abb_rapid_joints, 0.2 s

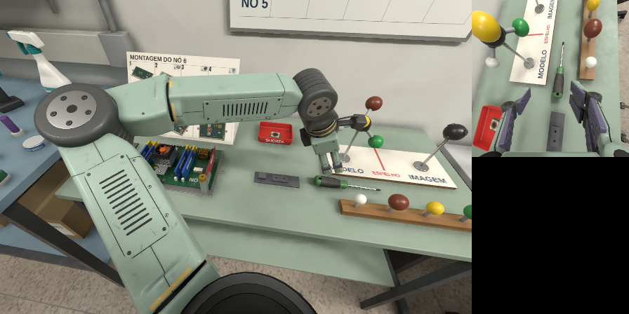R joints -56 110 78 126 75 57 13, 656 -181 136, 28 -45 -85, -96 -12 -25, 70. Torso joints 598. Base. Head 9 46. Camera 236 12 529, 69 10 -72, 15 -99 0
MoveAbsJ [-56.0,109.7,77.9,125.8,75.3,57.2,12.8], vmax, fine, tool0;
g_MoveTo 70.0;
Set_torso [598.1];
Set_base [0.0,0.0,0.0];
Set_head [8.7,45.8];

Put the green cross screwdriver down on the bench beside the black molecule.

MoveAbsJ [-60.5,108.6,71.7,132.3,84.6,62.1,2.2], vmax, fine, tool0;
g_MoveTo 71.5;
Set_base [0.1,0.2,0.0];
